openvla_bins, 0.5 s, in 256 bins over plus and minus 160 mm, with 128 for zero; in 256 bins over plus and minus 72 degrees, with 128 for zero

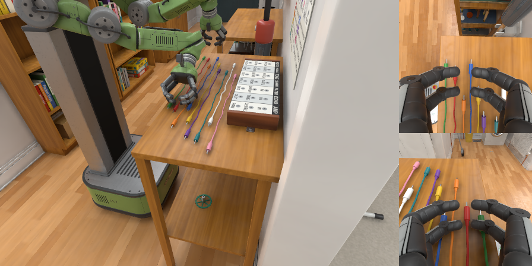R -79 -104 783, -22 93 -30, -96 -16 21, 16, tips 18 -16 131, 18 16 131, -18 16 130, -18 -13 130. L 66 -424 1082, 16 45 88, 96 14 -24, 16, tips 18 16 130, 18 -16 130, -18 -16 130, -18 16 130. Base. Camera 1183, -4 -79 -61

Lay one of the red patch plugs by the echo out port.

127 129 129 128 128 128 97 128 115 128 128 141 128 128 149 127 128 112 126 128 128 128 128 128 128 32 128 128 128 128 128 128 128 128 128 128 128 128 128 128 128
